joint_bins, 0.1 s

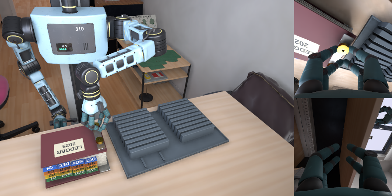R joints -34 8 -30 70 20 67 -30, 267 -111 622, 98 15 13, -15 12 98, 16, tips 19 -16 131, 19 17 131, -19 16 131, -19 -16 131. L joints 97 24 -101 93 -92 83 -166, 496 73 856, 12 8 -99, -57 82 0, 20, tips 19 18 131, 19 -18 131, -19 -5 128, -19 7 128. Torso joints 601. Base. Camera 1111 73 1438, -77 23 -59, 25 97 6

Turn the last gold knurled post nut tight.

128 128 128 128 128 128 128 38 128 128 128 128 128 128 128 128 128 128 128 128 128 126 128 126 131 133 165 54 128 130 128 128 127 128 128 127 128 128 130 128 128 128 128 128
